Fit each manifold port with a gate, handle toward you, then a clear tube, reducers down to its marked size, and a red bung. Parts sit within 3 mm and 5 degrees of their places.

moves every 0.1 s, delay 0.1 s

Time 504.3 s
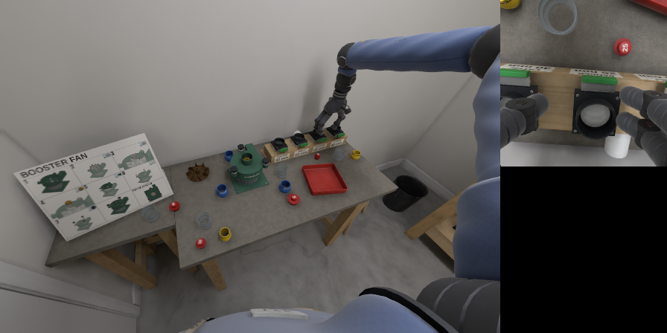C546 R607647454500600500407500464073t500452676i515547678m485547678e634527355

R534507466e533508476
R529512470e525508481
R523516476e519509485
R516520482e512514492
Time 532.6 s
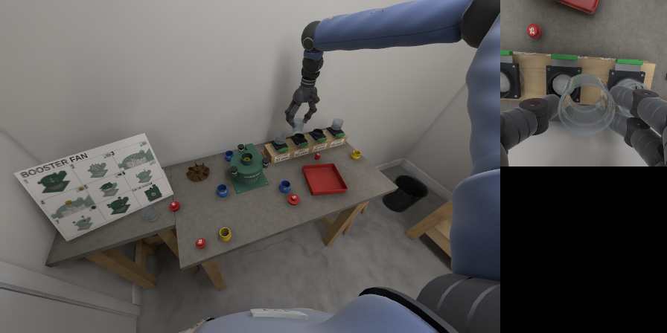C546 R563630447499600499406499465047t500466676i515536678m485535678e620513359

R510518511
R505517505
R501514502
R499507500
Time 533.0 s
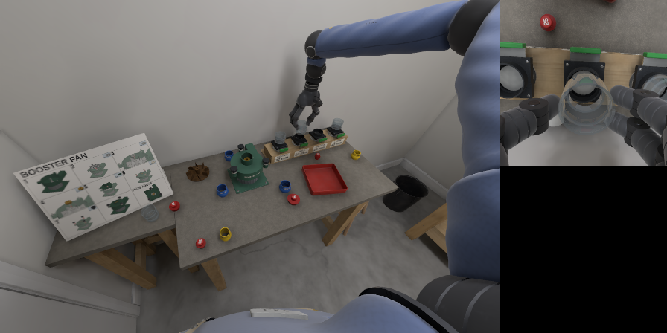C546 R569638453500600499406499465047t500466676i515536678m485535678e618517361

R499502499
hold
hold
hold
R499500498
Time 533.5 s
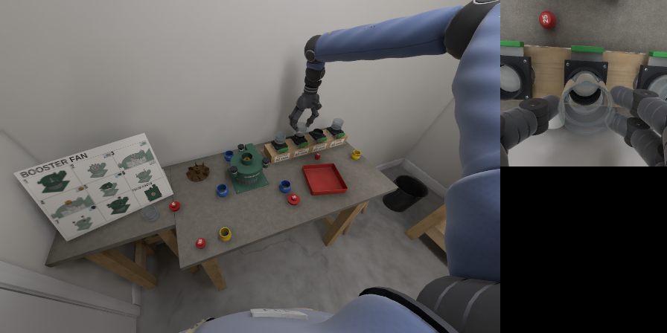C546 R569640454500600500406500465047t500466676i515536678m485535678e618519362

R499502498
R499504498
R499504499
R499504499
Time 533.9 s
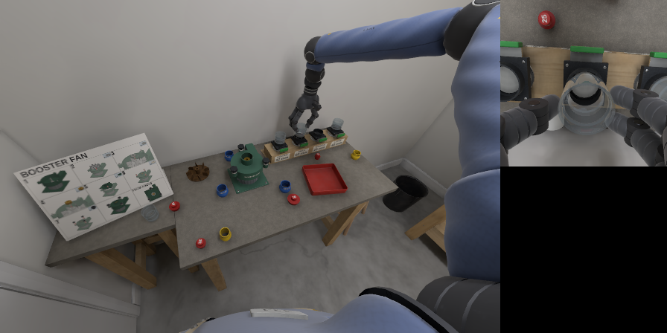C546 R569642453500600500406500465047t500466676i515536678m485535678e619520362

R499503499
R499503498
R500503498
R500503498
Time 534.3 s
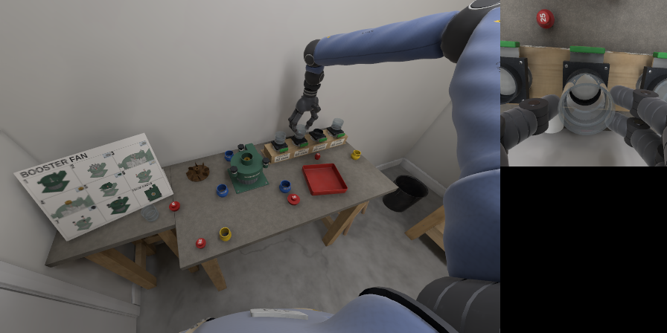C546 R569644453500600500406500465047t500466676i515536678m485535678e619521362

R499504499
R499504499
R499504498
R499502498
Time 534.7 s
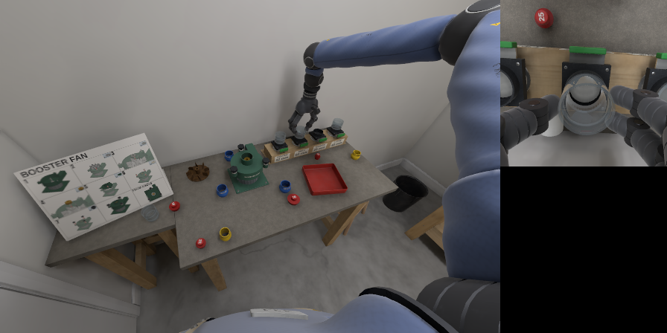C546 R569646453500600500406500465047t500466676i515536678m485535678e618522362

R500501498
R500500499
hold
hold
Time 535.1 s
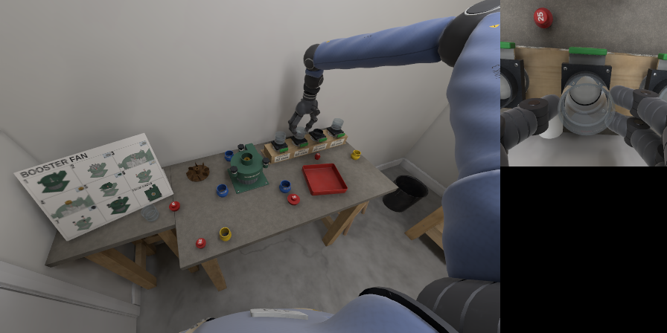C546 R569647453500600500406500465047t500466676i515536678m485535678e619523363

Rt500514496i500487497m500489497
R499499499t500505499i500496499m500496499
R499498499t500499500i500501500m500501500
Rt500498500i500502500m500502500
R499498498t500497500i500503500m500503500
Rt500496500i500504500m500504500
Rt500490500i500508500m500508500
Rt500492500i500506500
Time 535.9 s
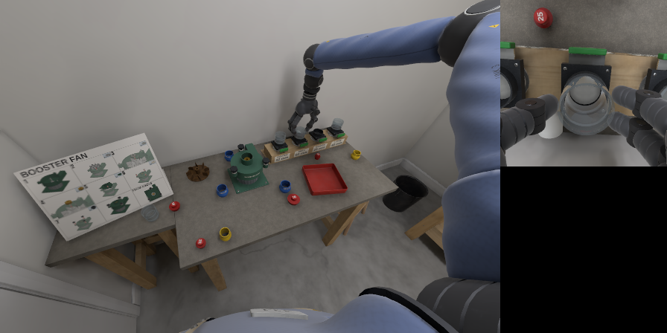C546 R569647453500600500406500465056t500461676i515540678m485539678e619523362

hold
R500496499t500496500i500503500m500504500
R500489499i500503500m500504500
R498481498
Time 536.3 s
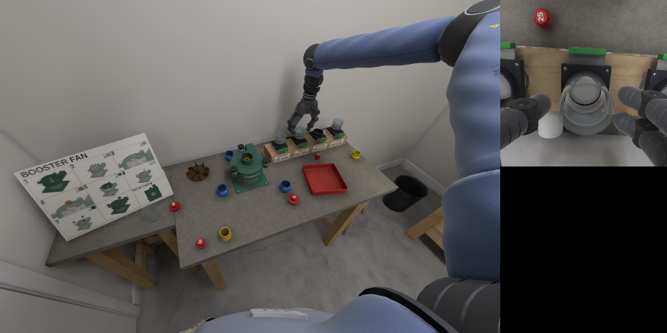C546 R569647453500600500406500465069t500454676i515545678m485545678e619523362

R493476495e496488499
R486475490
R473478483
R461486475
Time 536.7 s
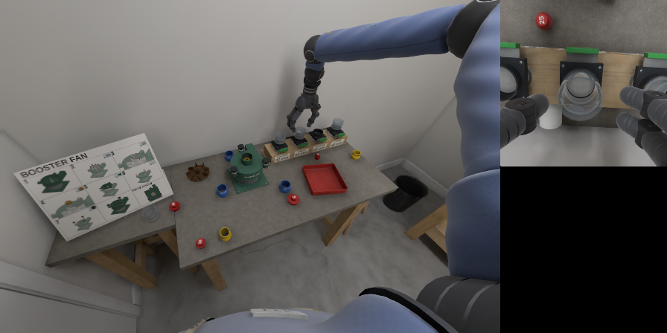C546 R565638451500600500406500465073t500452676i515547678m485548678e619516361

R451491469
R444494466e486496506
R441497464e482497508
R441499463e480499509
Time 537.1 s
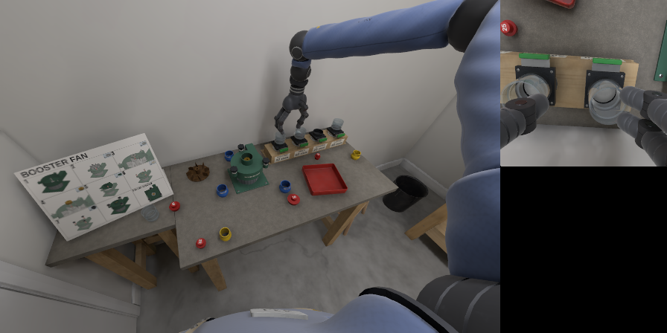C546 R548635440500600500406500465074t500452676i515547678m485548678e616514362

R442501463e479503510
R442500463e476503511
R442501463e474502511
R442501463e470503512
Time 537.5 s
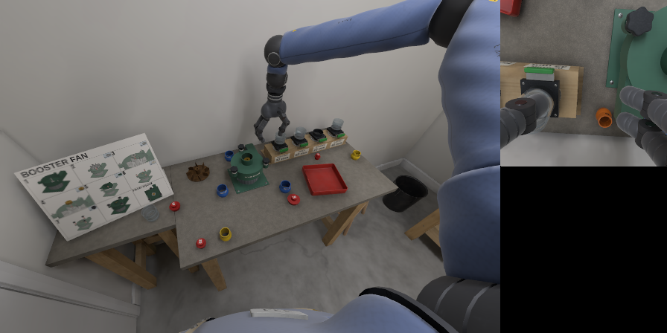C546 R524635425501600500406501465074t500452676i515547678m485548678e607513365

R441501463e467504512
R441501463e465504512
R442501463e463503511
R442501463e460504511
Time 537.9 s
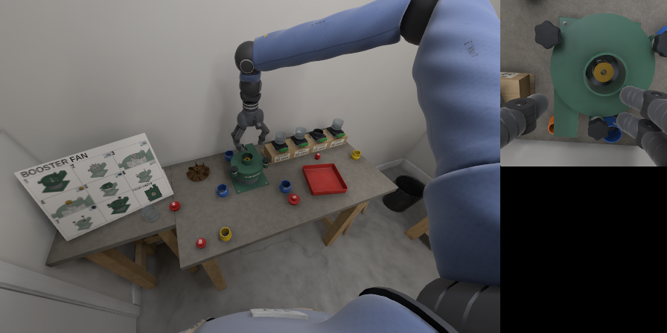C546 R496636408501600500406501465074t500452676i515547678m485548678e588513371

R442501463e458506510
R442500463e456506509
R442501463e454506507
R442501463e452507506
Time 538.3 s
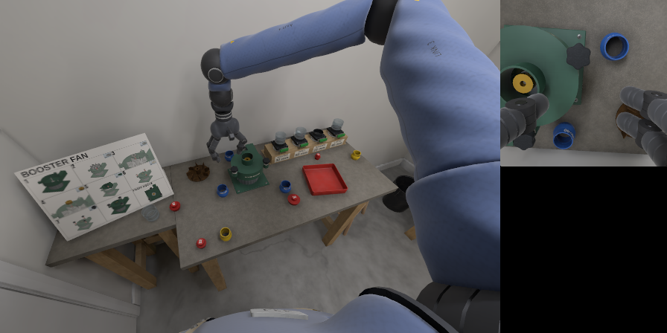C546 R472637393501600500406501465074t500452676i515547678m485548678e569514375

R442502463e450507504
R442501463e448507502
R442501463e446506499
R442501463e446507497
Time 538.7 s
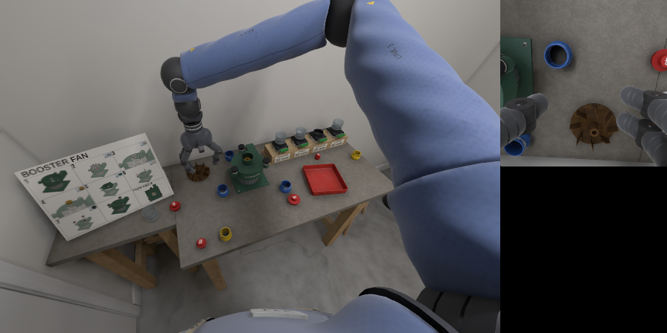C546 R448638378501600500406501465074t500452676i515547678m485548678e546516375

R443502463e446508495
R444504464e446510493
R445507465e447511491
R449510467e450514490
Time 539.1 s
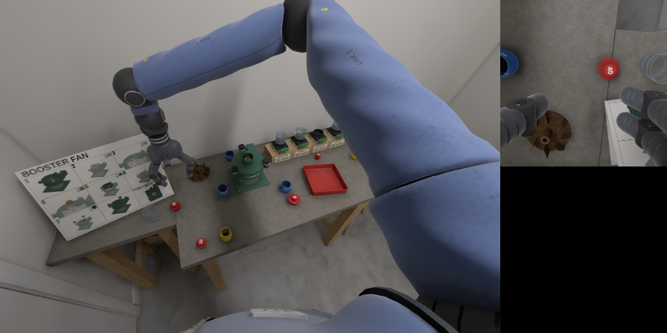C546 R427640365501600500406501465074t500452676i515547678m485548678e528518373

R455514471e456516490
R460518475500500501500e460518490
R467523479e466520491
R475526483
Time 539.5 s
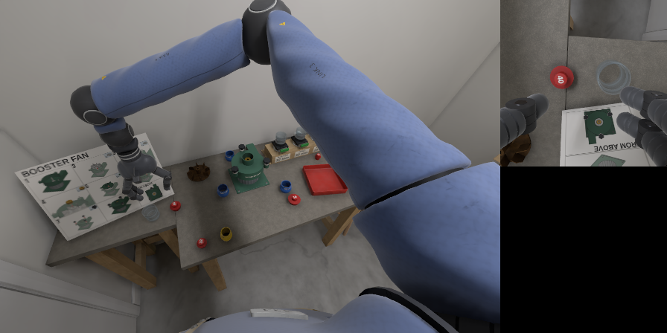C546 R408646353501600500406501465074t500452676i515547678m485548678e508524369

R484527488
R490525492
R495522496
R498518498
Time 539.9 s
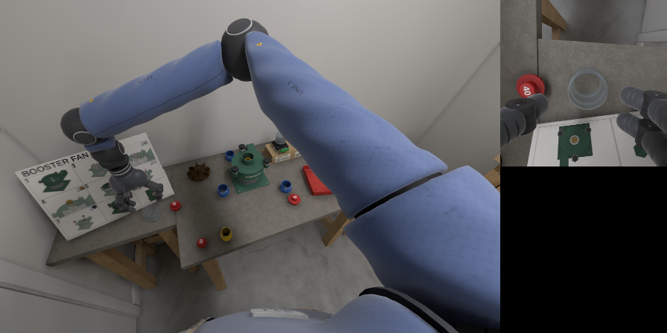C546 R400657348501600500406501465074t500452676i515547678m485548678e499532366

R500510498
R500503499
hold
hold
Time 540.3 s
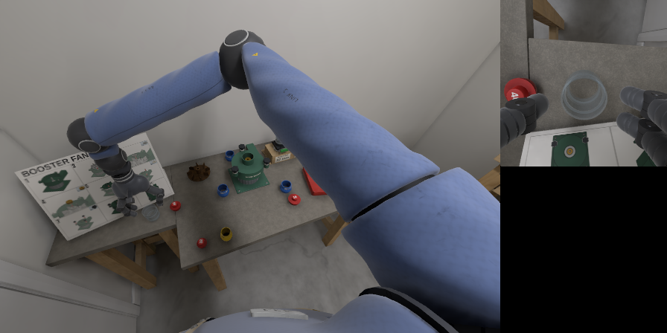C546 R399662348500600500406500465074t500452676i515547678m485548678e498536366

hold
hold
hold
R501499499
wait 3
R500501499
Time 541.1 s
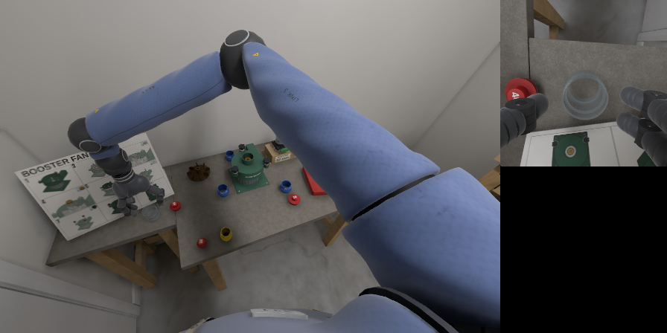C546 R399662348500600500406500465074t500452676i515547678m485548678e498536366

R500504500
R501508500
R501511500
R500512499e498508500
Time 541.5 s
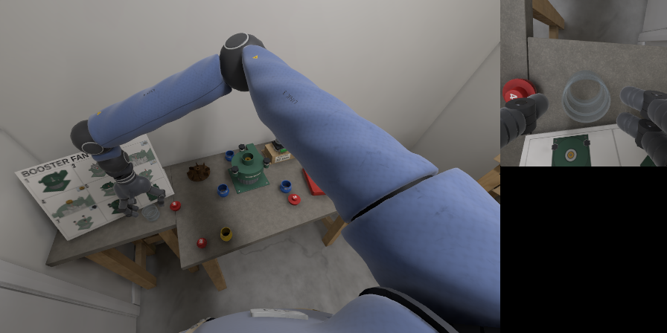C546 R400665348500600500406500465074t500452676i515547678m485548678e498538366

R500511499t500504500i500496500m500496500e497506499
R500509499t500505500i500495500m500495500
R500506499
R500502499t500505500i500495500m500495500
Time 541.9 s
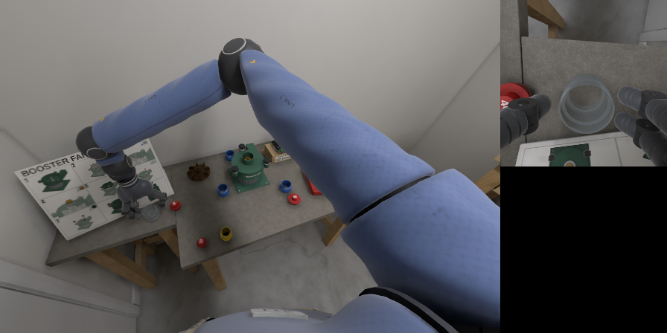C546 R400670348500600500406500465067t500455676i515544678m485544678e497540366

Rt500502500i500499500m500499500
Rt500508499i500494499m500494499
Rt500506500i500493500m500493500
Rt500511500i500489500m500489500
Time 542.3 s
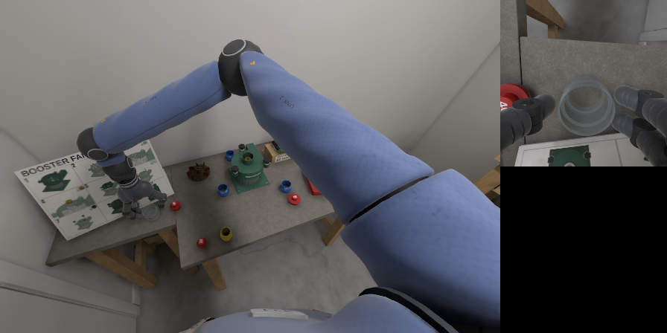C546 R399670348500600500406500465057t500461676i515540677m485540677e497540366

Rt500500501i500500501m500500501
Rt500506498i500496499m500497499
Rt500514496i500491498m500491498
Rt500519495i500486497m500487497
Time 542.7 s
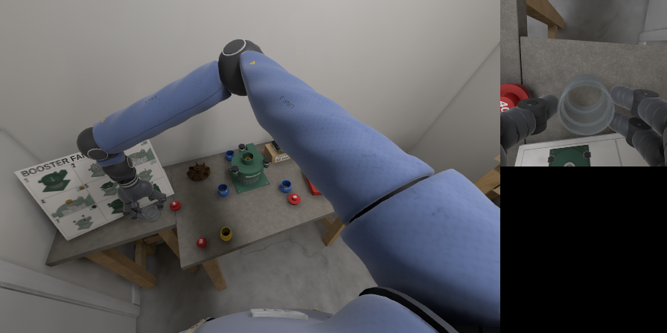C546 R399670348500600500406500465050t500464676i515537678m485536678e497540366

Rt500517495m500487497
Rt500519495i500484496m500484497
Rt500518495
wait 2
R500490499
R501480500
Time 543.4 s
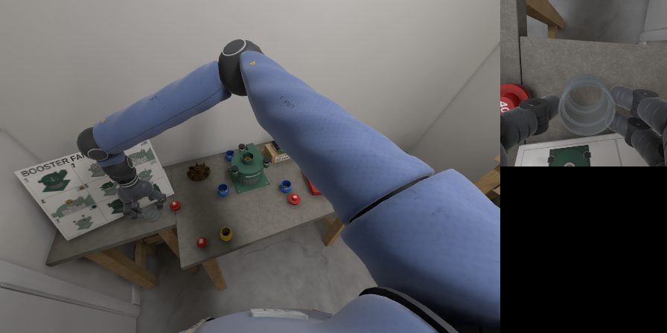C546 R399670348500600500406500465047t500466676i515536678m485535678e497540366

R502469501
R505460501
R511450505e517468503
R519445510e525462504
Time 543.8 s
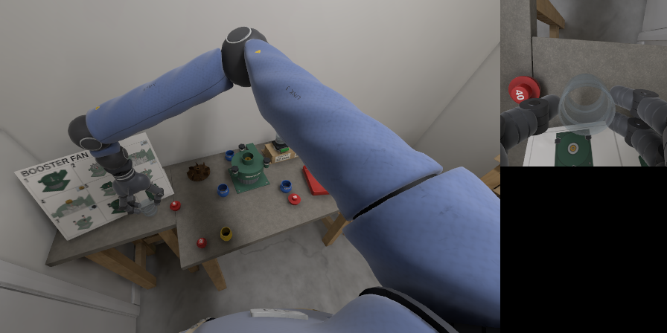C546 R400658349500600500406500465047t500466676i515536678m485535678e500533367

R529446516e535464507
R539452522e544469509
R547462527e551475510
R552473530e554478509
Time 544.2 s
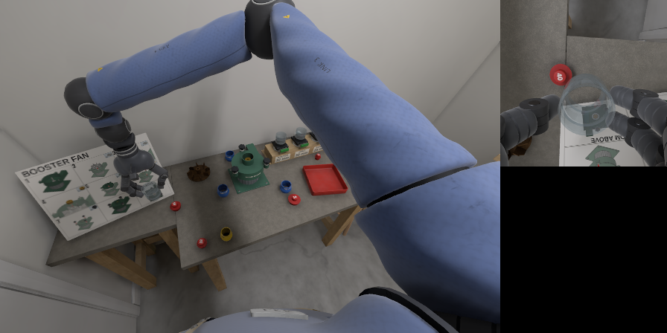C546 R412637355499600501406500465047t500466676i515536678m485535678e514518370

R555483532e552470503
R557489533e552474502
R557494532e554485503
R557496533
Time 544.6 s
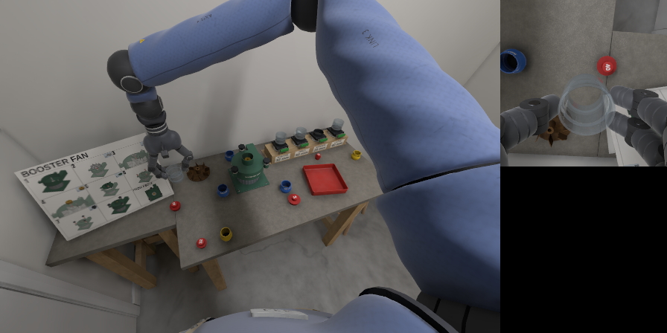C546 R434629368499600500406500465047t500466676i515536678m485535678e537507371

R557498533
R557497533e552498500
R557498533e550498498
R556497532e549499496
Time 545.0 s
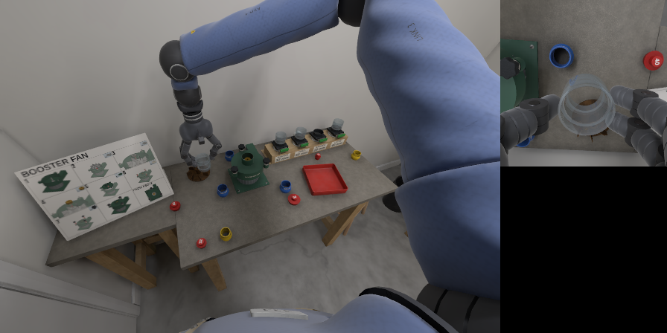C546 R459628383499600500406499465047t500466676i515536678m485535678e560505372

R556498532e548501495
R556497533e546501493
R557497534e544501492
R557497533e541501491
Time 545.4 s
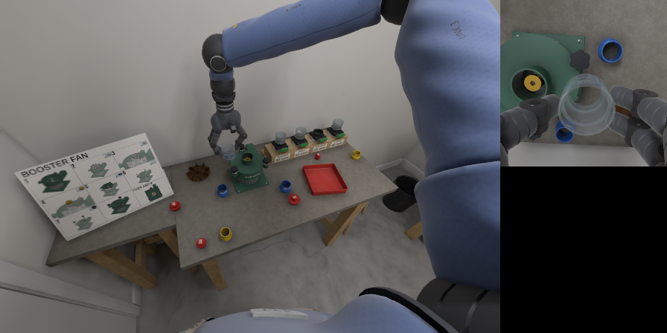C546 R483628397499600499406499465047t500466676i515536678m485535678e582504370

R557497532501500499500e539501490
R556497532e536503490
R556497533e534503490
R556497533e531503490
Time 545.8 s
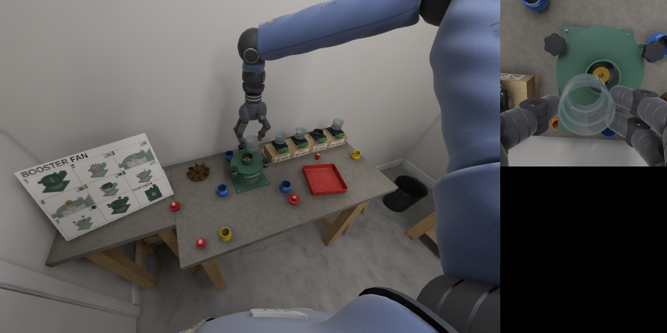C546 R507627411499600500406499465047t500466676i515536678m485535678e599504365

R556497532e528504490
R557497532e527508491
R557496533e526513493
R557497533e522511494
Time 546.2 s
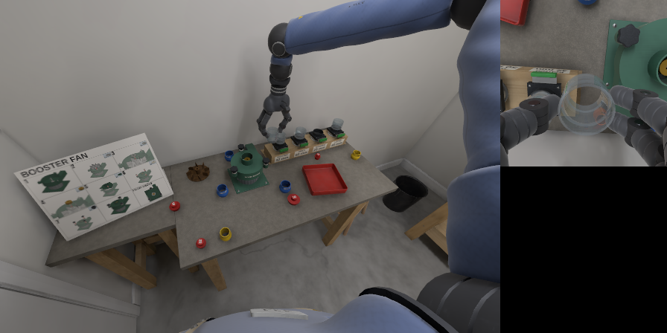C546 R531626425499600499406499465047t500466676i515536678m485535678e612505360

R557498532e517507494
R556497532e512504495
R555497532e508505497
R555498532e505507500
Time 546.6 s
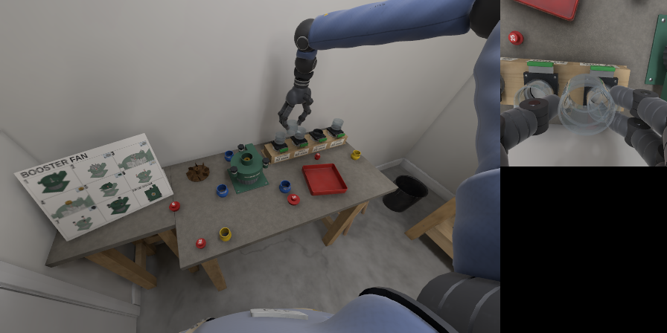C546 R556626440499600499406499465047t500466676i515536678m485535678e621508357

R552500529e503509502
R548502527e499509504
R543505524
R538507522
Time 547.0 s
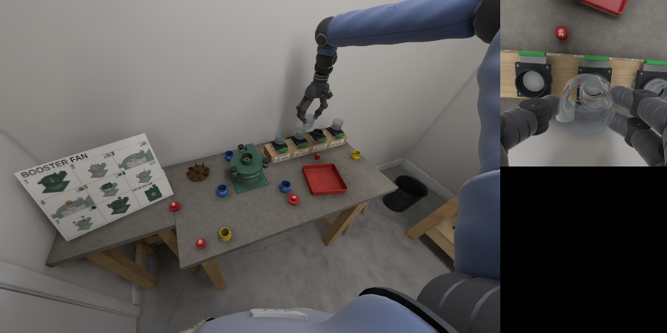C546 R578627453499600499406499465047t500466676i515536678m485535678e623510357

R532511519
R527514516
R521517511
R514517507
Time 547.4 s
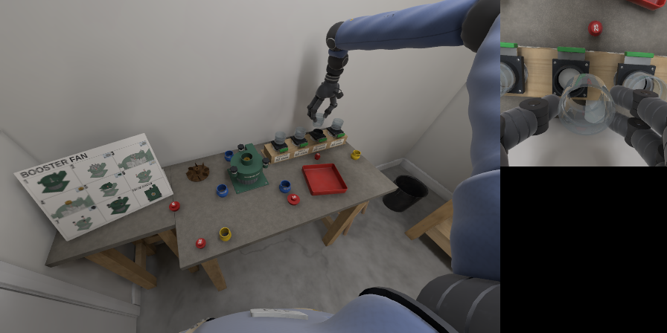C546 R594633462499600499406499465047t500466676i515536678m485535678e621517359

R507517503
R502514501
R500508499
hold
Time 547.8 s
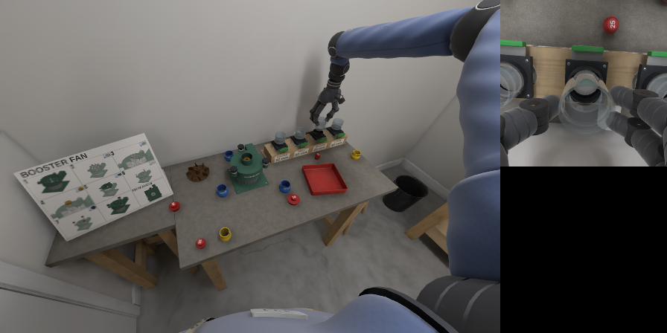C546 R597640464500600499406499465047t500466676i515536678m485535678e621520360

hold
hold
hold
hold
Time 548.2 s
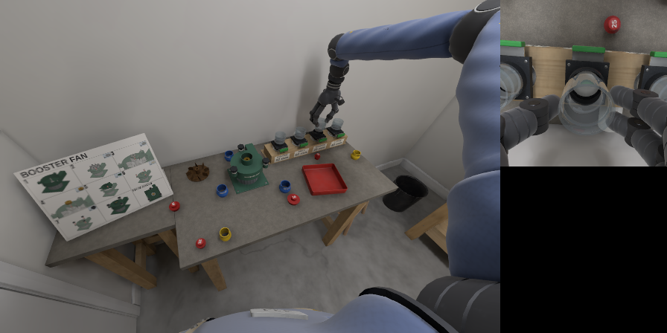C546 R597640464500600500406500465047t500466676i515536678m485535678e622521360

R498498499
R498497498
R498497498
hold
hold
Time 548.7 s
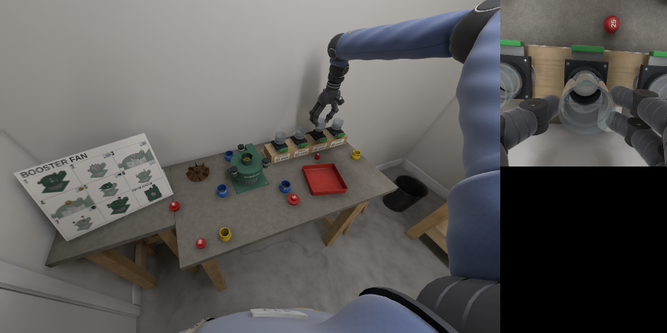C546 R597640464500600500406500465047t500466676i515536678m485535678e622521360

hold
R499500498
R499502498
R500503498
R500503498
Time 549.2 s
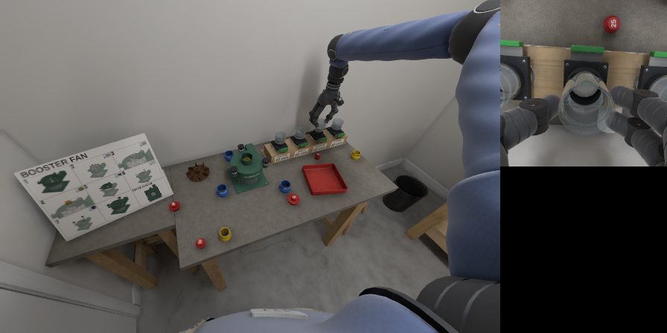C546 R597641464500600500406500465047t500466676i515536678m485535678e622521360

R499503498
R499503498e500514503
R499503498e502516502
R500504498e501517503
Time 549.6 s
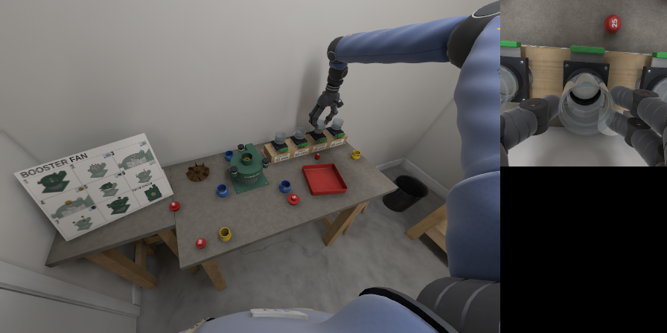C546 R597644464500600500406500465047t500466676i515536678m485535678e623525360

R500504498e499513503
R500504498e497509503
R499504498
R499503499
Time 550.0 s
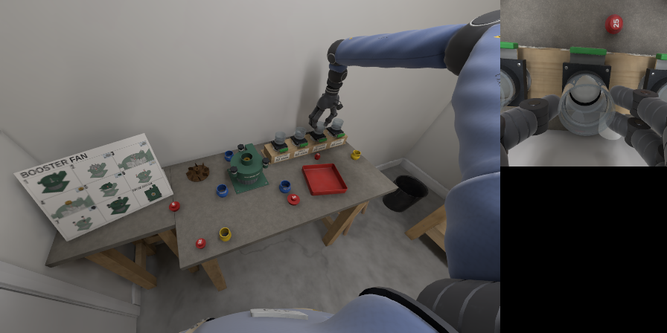C546 R597646463500600500406500465047t500466676i515536678m485535678e624527361

R499503499
R499502498
R500500498
hold
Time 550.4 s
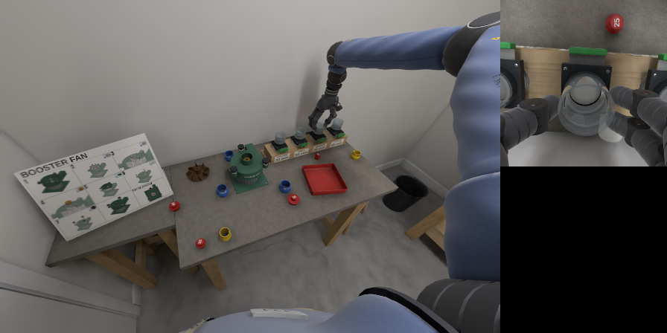C546 R597647463500600500406500465047t500466676i515536677m485535678e624528361

hold
Rt500514497i500488498m500488497
R499499498t500505499i500496499m500496499
R499498498t500499500i500501500m500501500
Rt500498500i500502500m500502500
Rt500497500i500503500m500503500
Rt500496500i500504500m500504500
Rt500490500i500509500m500508500
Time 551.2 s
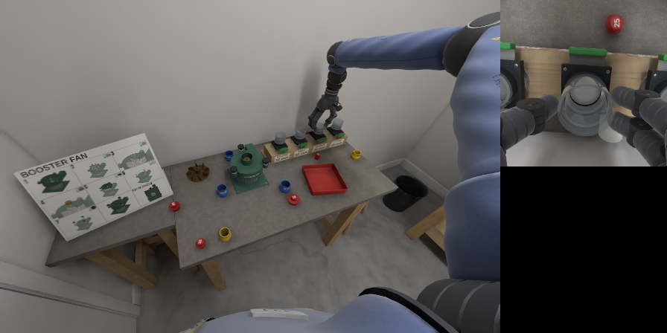C546 R597648463500600500406500465053t500462676i515538678m485538678e624528361

R499497499t500492500i500506500
hold
hold
R500489498
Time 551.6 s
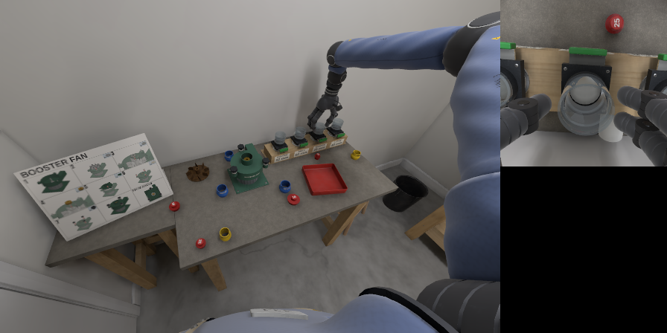C546 R597647463500600500406500465068t500454676i515544678m485545678e624528361

R499481497
R495474493
R490475486
R482479474500500500500t500505500i500497500m500497500
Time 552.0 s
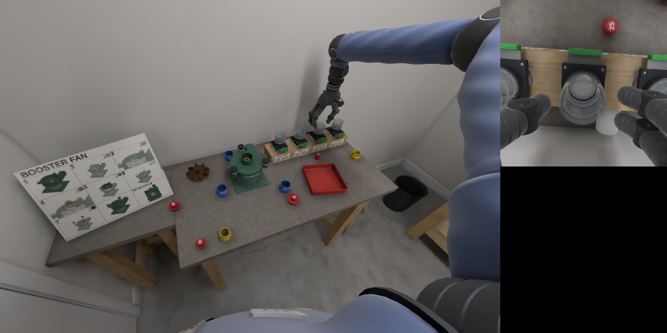C546 R596639461500600500406500465068t500454676i515544678m485545678e626523358

R474486462t500502500i500498500e518490486
R469491452t500506500i500495500m500495500e521492484
R464494446t500499500i500500501m500499500e520496485
R461498443e518500487
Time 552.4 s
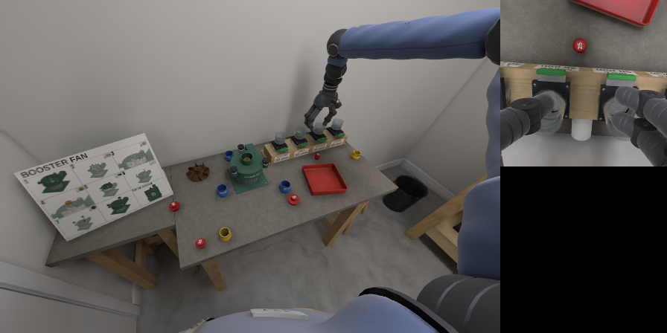C546 R585635446500600501406500465061t500458676i515541678m485542678e634519353

R461500443i500501500e514501490
R460501443e512503492
R461503442e508504495
R461506442e505504497
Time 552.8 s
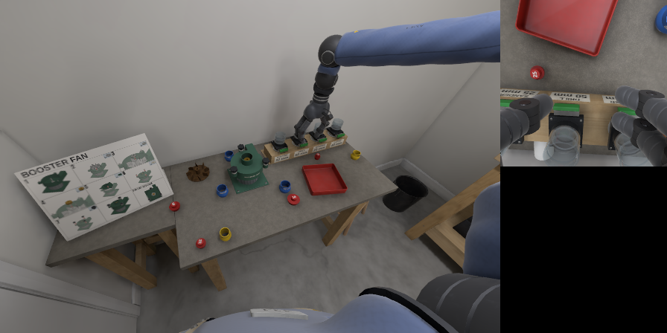C546 R569636422500600501406501465064t500456676i515542678m485542678e641518347

R461508444e500505501
R464513447e498508504
R467518451e495512507
R471524458e493514509
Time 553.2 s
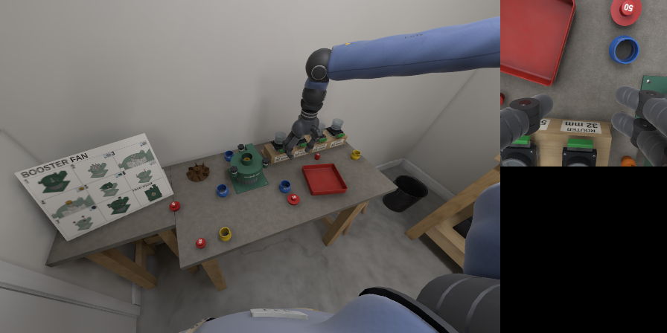C546 R554640400500600501406501465064t500456676i515542678m485542678e642519347

R476529465e492516510
R482531474
R487532480
R491530487
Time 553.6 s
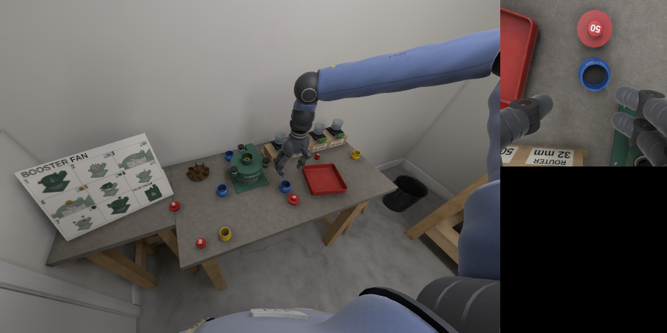C546 R545653387500600500406500465064t500456676i515542678m485542678e638524351

R494528492
R497523496e496515505
R498518497e498510503
R499510498
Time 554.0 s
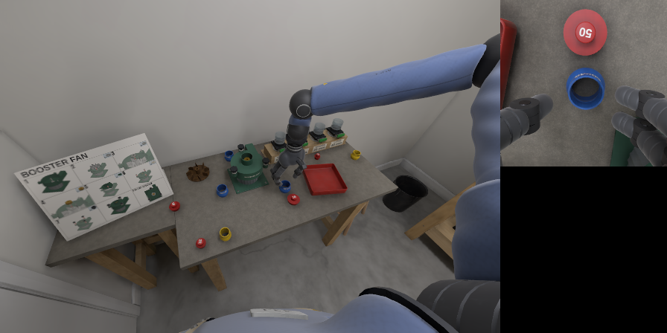C546 R543664384500600500406500465064t500456676i515542678m485542678e636532354

hold
hold
hold
R499502499
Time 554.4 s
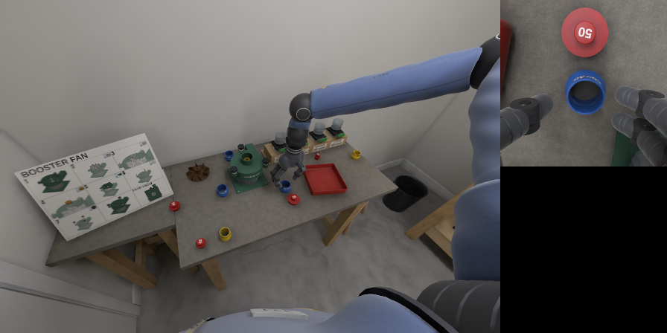C546 R543666384500600500406500465064t500456676i515542678m485542678e636533355

R499506498
R500510498
R500512498t500504500i500496500m500496500
R500511498i500495500m500495500
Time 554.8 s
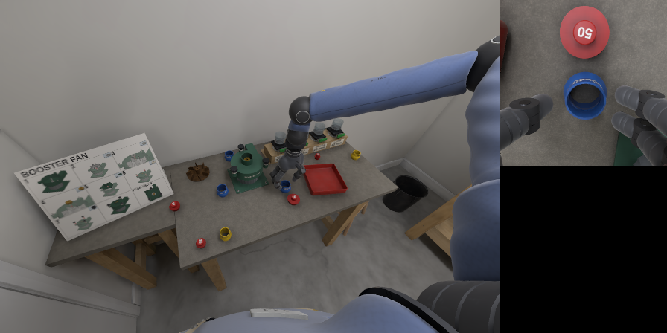C546 R544670384500600500406500465064t500456676i515542678m485542678e635534355

R499508499t500504500
R499504499t500504500i500495500m500495500
Rt500504500i500496500
Rt500501500i500499500m500499500
